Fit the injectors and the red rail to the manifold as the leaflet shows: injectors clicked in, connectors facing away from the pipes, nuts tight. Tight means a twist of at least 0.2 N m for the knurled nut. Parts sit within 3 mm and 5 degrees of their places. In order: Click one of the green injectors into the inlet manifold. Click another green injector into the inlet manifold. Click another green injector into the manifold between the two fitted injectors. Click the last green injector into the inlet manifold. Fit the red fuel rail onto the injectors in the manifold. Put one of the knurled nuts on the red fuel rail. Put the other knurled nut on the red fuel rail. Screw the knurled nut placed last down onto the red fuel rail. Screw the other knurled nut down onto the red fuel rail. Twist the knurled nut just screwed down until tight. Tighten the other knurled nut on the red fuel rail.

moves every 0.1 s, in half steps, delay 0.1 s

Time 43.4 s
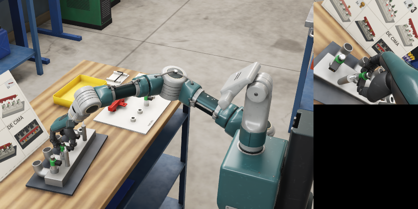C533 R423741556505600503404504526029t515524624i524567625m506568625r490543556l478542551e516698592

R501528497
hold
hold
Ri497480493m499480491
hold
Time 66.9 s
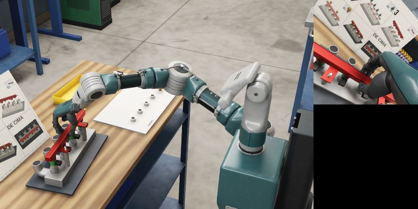C533 R423733565499600500403499526020t514530624i524565626m506565626r490543556l478542551e521696598

R501496497t500498500i500502500m500502500
R501478497t501491500i499508499m500508499r500500503l501498502
R502458499t501487500i500512499m500513499r500499504l500499503
R508446507t501488500m500510499r500497504l501498506e506474495
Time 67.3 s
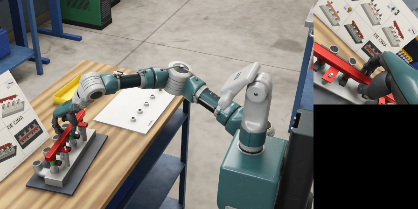C533 R423731565500600500403499526030t515525624i523570626m506571625r490542558l478541552e521695597

R516448519500504500500t500493500i500505500m500505500r500498505l500500504
R535468547500508500500r500500504l500500502
R553494575500510500500r500500504l500500502
R564508594500512500500r500500502
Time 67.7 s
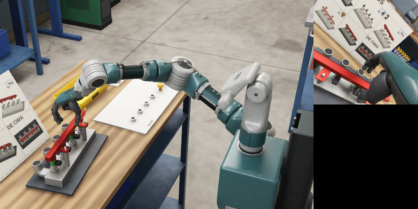C533 R428723572500600501404499529047t515516624i524578626m506578625r490540563l478540556e527692603

R566510593500512500500r500500502e569510563
R565508591500512500500l500500501e570506555
R564506589502512499500r500500501
R563508592502512499500
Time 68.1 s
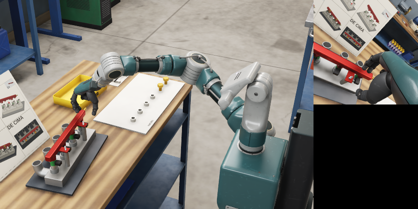C533 R441725592499600500407499537047t515516624i523578626m506578625r490540565l478540558e542694615

R563510592500512500500
R566510593499512498500l501499501
R566508593499512498500e568518532
R565508591500512500500e568514528
